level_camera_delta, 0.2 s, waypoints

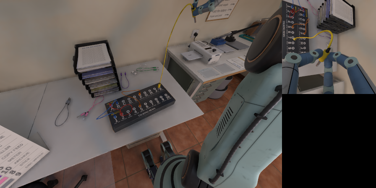R 211 80 482, -68 69 24, 6 -28 96, 6, tips 0 -22 146, 4 2 146, -6 2 148. Base. Camera 1393, 0 79 62, 100 0 0

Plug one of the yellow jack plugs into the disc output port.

R474567482488491511509t500516493i480489485m524488482 B500500500
